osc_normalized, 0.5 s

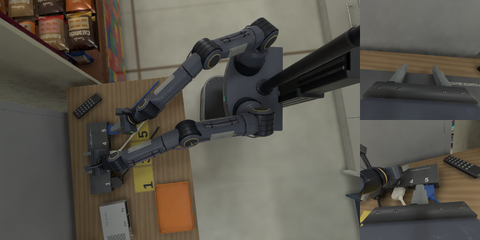R 724 263 91, 78 39 -49, 30 -92 -26, 0. L 858 426 52, 85 12 -51, 14 -99 0, 67. Camera 418 271 954, 0 -7 -100, -100 -4 0

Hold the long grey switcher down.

[0.000, 0.000, 0.000, 0.000, 0.000, 0.000, 0.98, -0.143, -0.100, -0.009, 0.000, 0.000, 0.000, -0.23]
